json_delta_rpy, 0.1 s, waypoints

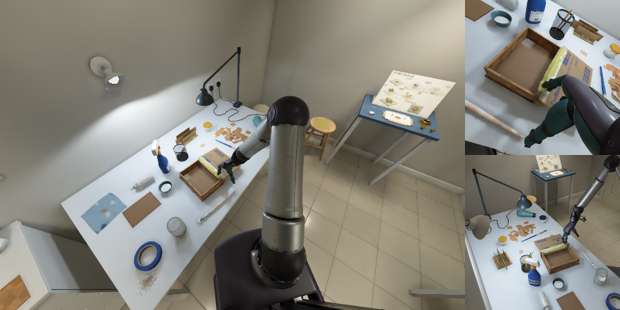R 501 71 92, -28 5 -96, 79 58 -20, 96, tips 15 -13 123, 24 105 124, 6 107 125, -10 40 66, -22 39 59. Base. Camera 19 137 849, 64 -14 -76, -21 -98 0

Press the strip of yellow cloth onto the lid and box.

{"arm": {"position": {"x": 6.3, "y": 3.9, "z": -10.9}, "rotation": {"roll": -0.3, "pitch": -0.2, "yaw": 0.0}, "thumb": {"thumb_x": 0.0, "thumb_y": -0.1, "thumb_z": 0.3}, "index": {"index_x": 0.0, "index_y": 0.4, "index_z": 0.1}, "middle": {"middle_x": -0.3, "middle_y": -0.4, "middle_z": -0.4}, "ring": {"ring_x": -0.1, "ring_y": 0.2, "ring_z": -0.1}, "little": {"little_x": 0.2, "little_y": 0.0, "little_z": 0.1}}}
